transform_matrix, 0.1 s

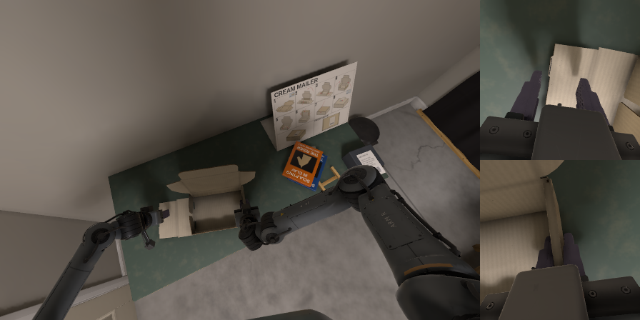R 354 -47 33, 65 0 -76, 2 -100 1, 13. L 357 310 42, 26 -10 -96, 1 -99 11, 50. Base. Head -8 68. Camera 217 -8 885, 37 -5 -93, -14 -99 0
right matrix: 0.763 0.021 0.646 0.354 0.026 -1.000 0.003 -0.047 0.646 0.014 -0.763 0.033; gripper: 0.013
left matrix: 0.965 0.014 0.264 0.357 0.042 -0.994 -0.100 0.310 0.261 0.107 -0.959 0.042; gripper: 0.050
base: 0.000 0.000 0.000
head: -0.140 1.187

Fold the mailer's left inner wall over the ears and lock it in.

right matrix: 0.757 0.021 0.653 0.353 0.029 -1.000 -0.002 -0.047 0.652 0.021 -0.758 0.030; gripper: 0.000
left matrix: 0.965 0.015 0.263 0.356 0.042 -0.994 -0.099 0.309 0.260 0.107 -0.960 0.036
